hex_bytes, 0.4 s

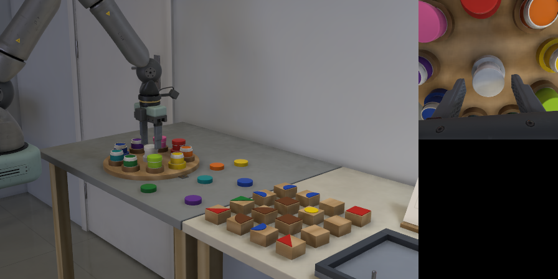R -180 451 1621, 0 100 0, 66 0 -76, 61. Camera 522, 0 26 97, 100 0 0

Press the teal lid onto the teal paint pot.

853AC9738800800800718
